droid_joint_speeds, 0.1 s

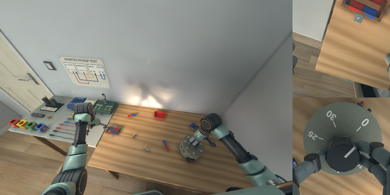R joints -9 42 119 42 -103 -91, 367 -370 144, 0 0 -100, -35 94 0, 40, tips 0 -28 145, 12 29 146, -12 29 146. L joints 24 6 90 6 -114 90, 529 272 158, 0 0 -100, 0 -100 0, 126, tips 0 75 145, 12 -74 147, -12 -74 147. Torso joints 822. Base. Camera 136 -13 791, 74 -10 -67, -14 -99 0

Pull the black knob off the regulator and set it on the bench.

[0.03, 0.17, 0.15, 0.19, -0.08, 0.17, 0.81, 0.000, 0.000, 0.000, 0.000, 0.000, 0.000, 0.000, 0.000, 0.000, -0.01, 0.01, 0.02, 0.01, 0.00, 0.00, 0.00, 0.000, 0.000, 0.000, 0.000, 0.000, 0.000, 0.000, 0.000, 0.000, 0.001, 0.000, 0.000, 0.00]
